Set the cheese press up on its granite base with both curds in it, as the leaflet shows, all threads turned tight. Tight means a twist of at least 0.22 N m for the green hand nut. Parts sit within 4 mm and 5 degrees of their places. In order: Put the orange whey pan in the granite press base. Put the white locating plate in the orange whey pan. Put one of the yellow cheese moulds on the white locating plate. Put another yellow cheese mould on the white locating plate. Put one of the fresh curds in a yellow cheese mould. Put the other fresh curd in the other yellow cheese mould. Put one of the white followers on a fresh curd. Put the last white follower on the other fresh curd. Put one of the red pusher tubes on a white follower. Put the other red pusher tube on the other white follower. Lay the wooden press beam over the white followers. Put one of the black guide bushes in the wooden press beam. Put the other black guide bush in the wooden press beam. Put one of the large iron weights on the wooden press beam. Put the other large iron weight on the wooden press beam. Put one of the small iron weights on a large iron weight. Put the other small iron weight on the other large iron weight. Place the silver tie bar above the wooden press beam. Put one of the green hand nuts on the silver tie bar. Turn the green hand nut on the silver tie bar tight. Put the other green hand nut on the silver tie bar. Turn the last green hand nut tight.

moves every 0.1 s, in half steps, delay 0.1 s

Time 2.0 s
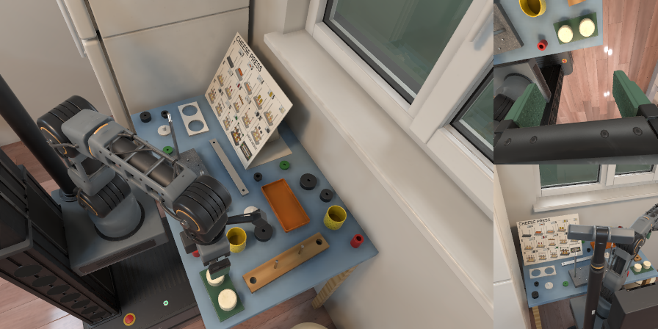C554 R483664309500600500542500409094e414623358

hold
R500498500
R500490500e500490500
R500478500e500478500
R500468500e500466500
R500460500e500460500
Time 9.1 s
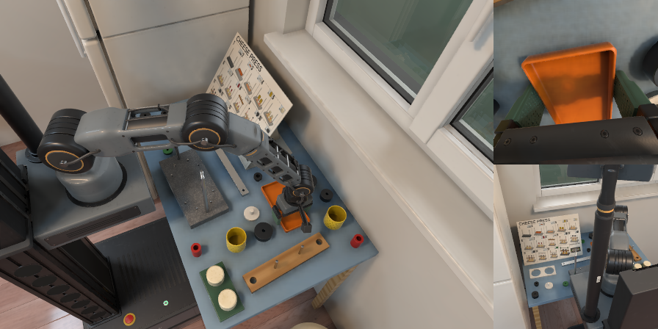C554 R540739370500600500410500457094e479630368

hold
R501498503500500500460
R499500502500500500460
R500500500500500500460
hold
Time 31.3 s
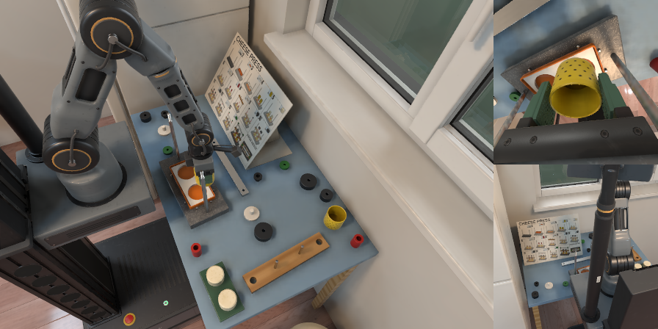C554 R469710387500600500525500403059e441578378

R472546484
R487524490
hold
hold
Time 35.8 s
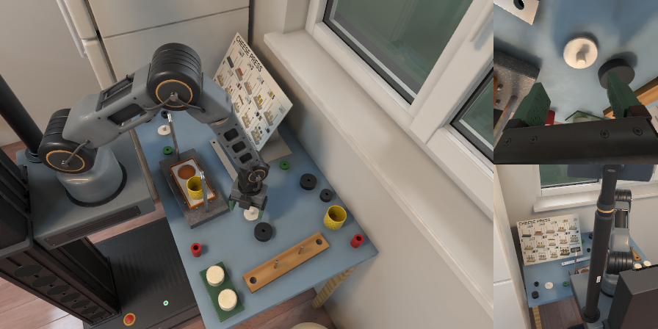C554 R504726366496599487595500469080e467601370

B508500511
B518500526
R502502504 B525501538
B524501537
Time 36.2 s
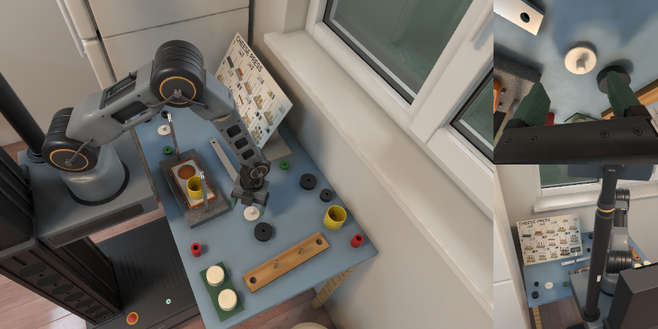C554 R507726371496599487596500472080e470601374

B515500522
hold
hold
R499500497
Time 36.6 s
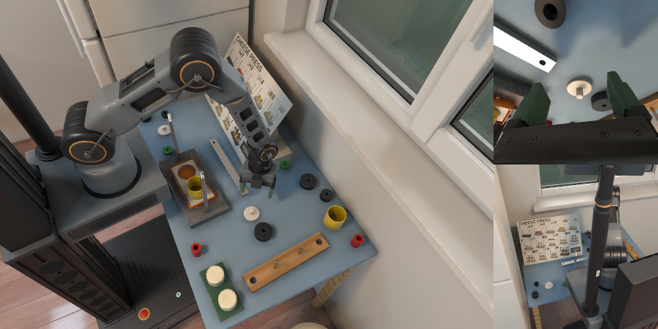C554 R512726383497599487598500479080e474601383

hold
hold
hold
hold
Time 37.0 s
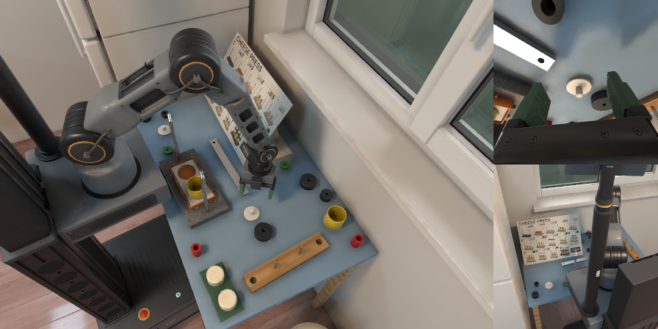C554 R512726383497599487598500478080e474601383

R514498492500492500500
R530496485497484501500
R544494479496474500500
R553494480496468500500
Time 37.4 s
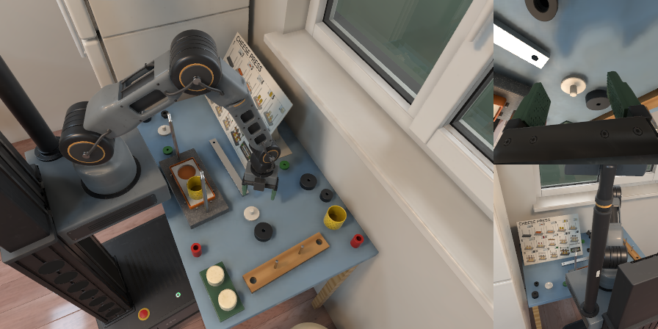C554 R515726381498599486599500484080e475602382

R557492477496464500500
R556494479495462501500
R554494482494462499500
R553494484495464497500
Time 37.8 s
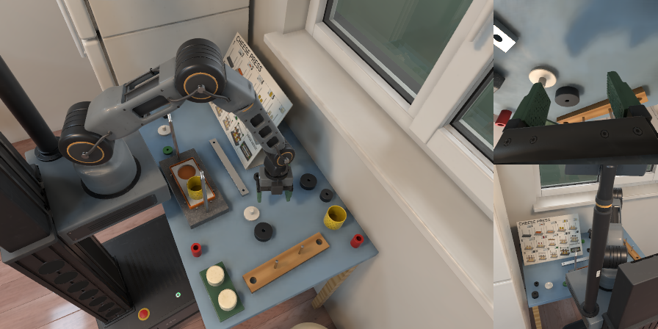C554 R526725376501598483600501510080e478605380

R551494483495464497500
R550494485495464497500
R549496487495462497500
R549496487495462497500
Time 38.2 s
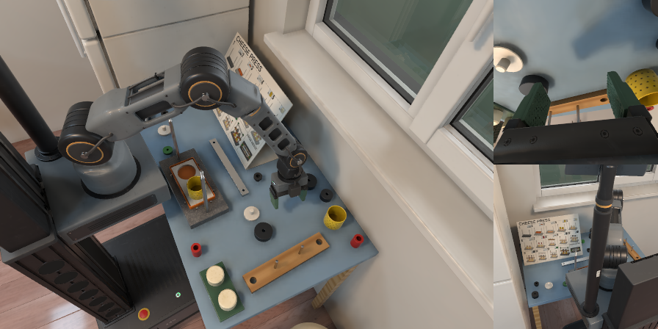C554 R539723373509598480592500540080e480610378

R549494487495464497500
R549494487495464497500
R550494485496464495500
R550496485498464496500
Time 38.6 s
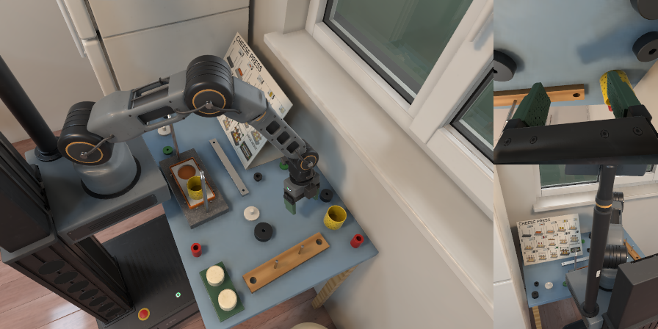C554 R549722370516597480577500564080e482614376

R551494488498462496500
R553496489496462495500
R555494488497464494500
R556494486499464495500
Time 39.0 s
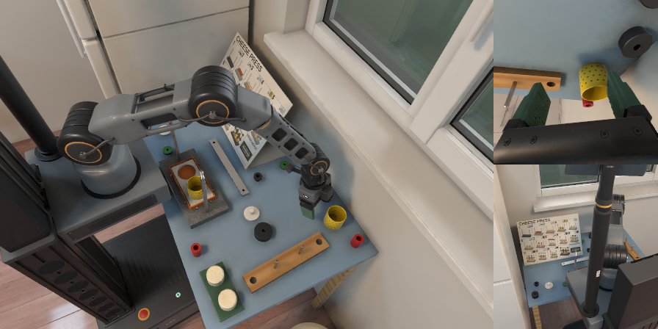C554 R559722367523596483560500580080e484617374

R559494485499462495500
R558494487499464495500
R550496489498472496500
R537496491499482497500
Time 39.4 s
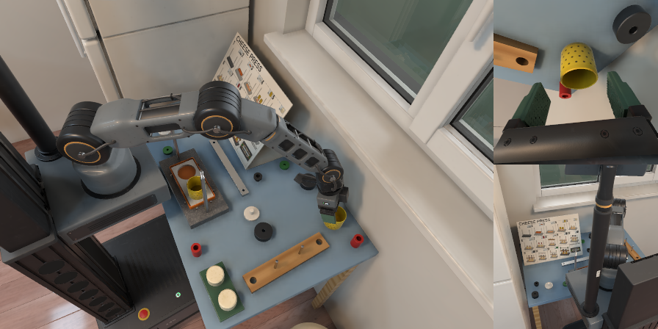C554 R573720364531594489533500594080e487627370

R521498496499490497500
hold
hold
hold
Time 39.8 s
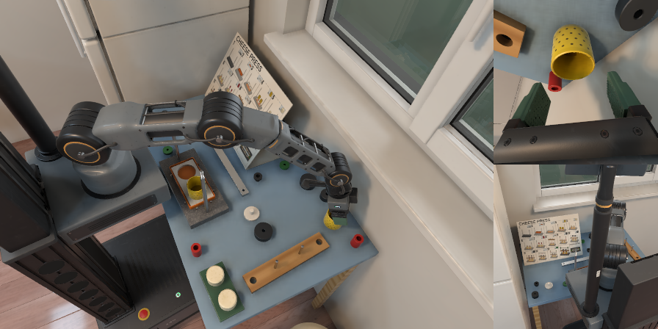C554 R577720363533594491527500596080e487630370

R500514500
R501530498
R501542498
R500542500
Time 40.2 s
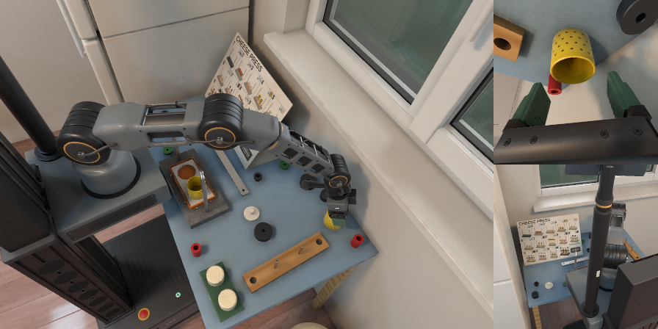C554 R577723363533594491527500596080e488632370

R499536502
R502526501
R500514500
hold
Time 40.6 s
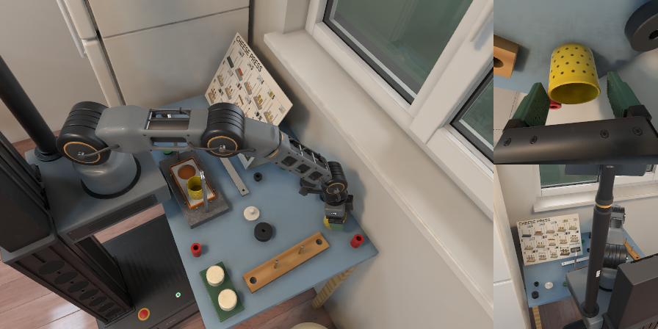C554 R577731363533594490527500596080e489638370

hold
hold
R500500500500500500460
R500500500500500500460
R500500500500500500460
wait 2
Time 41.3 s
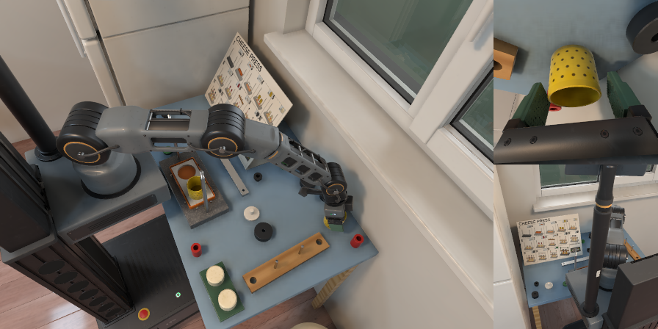C554 R577731363533594490527500596080e489639370

R500500500500500500460
R500500500500500500460
R500500500500500500490
R500496500500500500490
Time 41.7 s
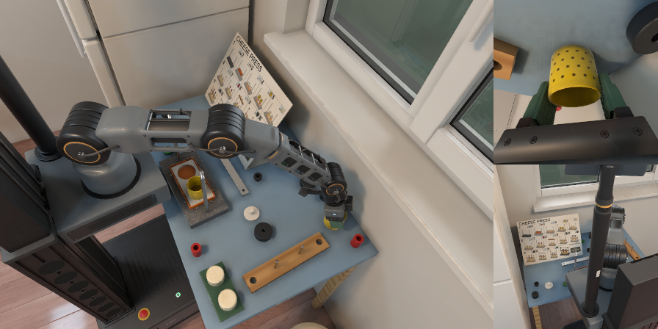C554 R577731363533594491527500596059e489639370

R498480499500504500490
R493464501500508500500
R472460505500518500500
R448466510500528500500
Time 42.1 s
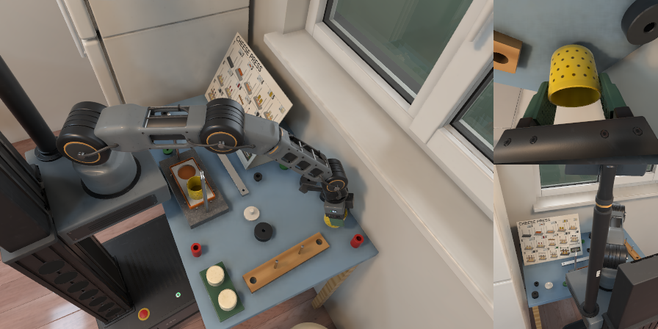C554 R575726363533594489532500595059e488635370

R435472513500534500500
R429478515500536500500
R428484517499538502500
R431484516499538502500
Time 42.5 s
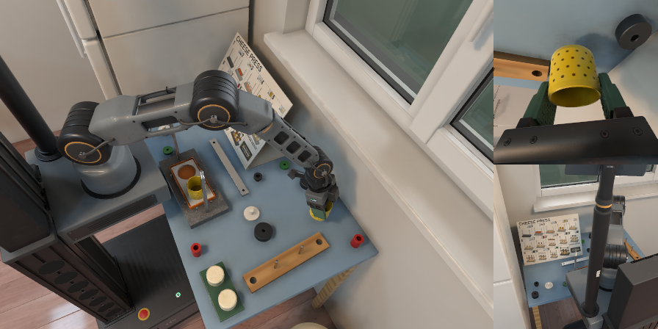C554 R562721366530594482554499584059e484619373

R436484516499538502500
R436486516502538501500
R437486517502538501500
R440486516499538502500
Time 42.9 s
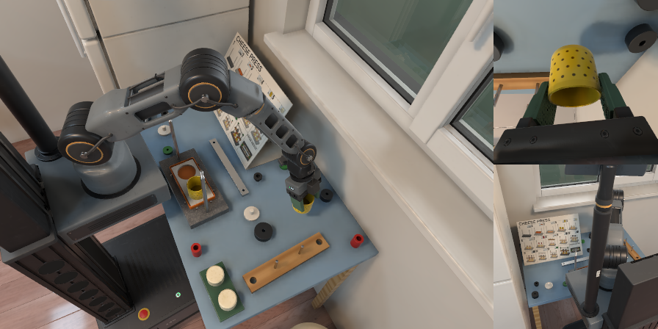C554 R548717370523594475575499566059e479608377

R443486516499538502500
R443486516500538500500
R443484516500538500500
R443486516499538502500
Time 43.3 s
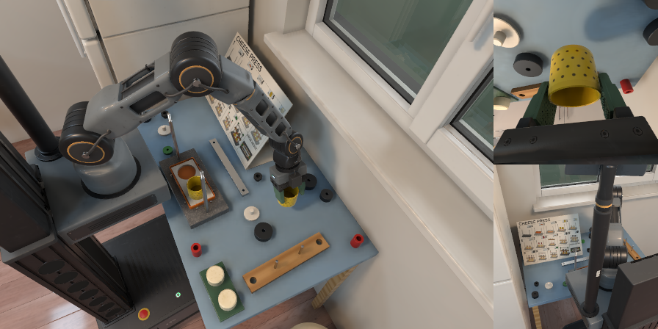C554 R534714374514594469592499539059e474600381

R444486517499538502500
R444486517502538501500
R444486517502538501500
R446486518500538500500
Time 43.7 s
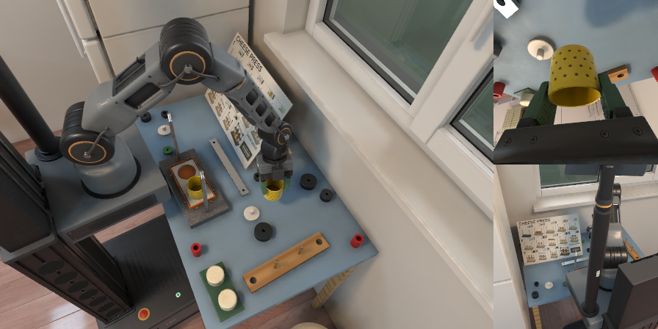C554 R522711377504594466599499511058e470595384

R446488518499538502500
R446488518499536502500
R445488519502536501500
R445486519502538501500
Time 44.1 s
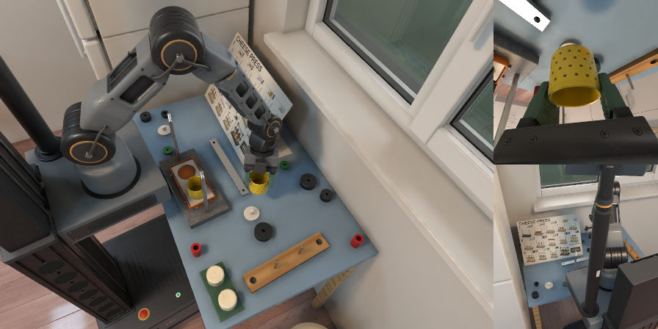C554 R511708380496594466599499487058e467592386

R446486518500538500500
R446488518500538500500
R445488519500538500500
R445488519501538503500
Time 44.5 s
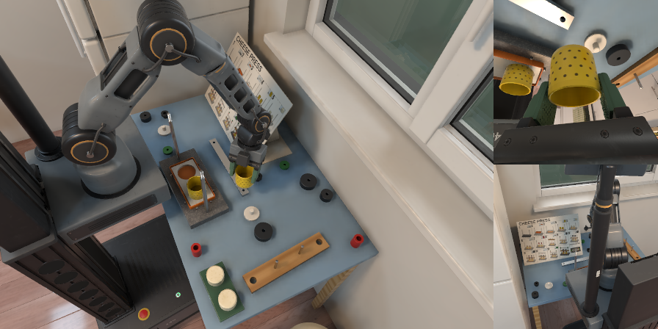C554 R500706384487594469592499460058e462588387

R445488519501536503500
R445490519502536501500
R444492521500538500500
R444490521500538500500
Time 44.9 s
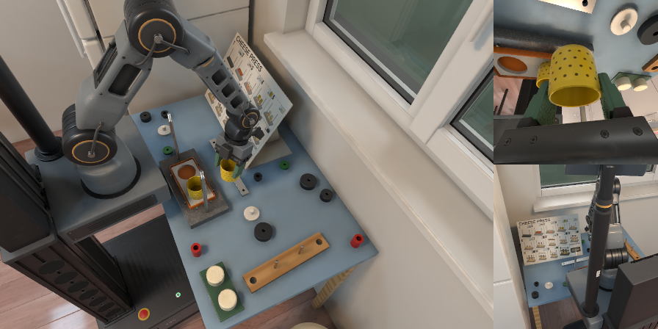C554 R488703389479594474577500436058e457584387

R441492522500538500500
R441494522502536501500
R440496524502538501500
R440498524502538501500
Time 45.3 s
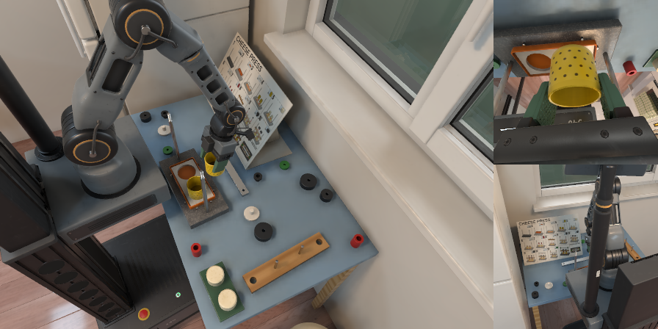C554 R475702393472594481556499417058e451580388

R438502524500538500500
R435506525499536502500
R437514526502536501500
R440526525502538501500
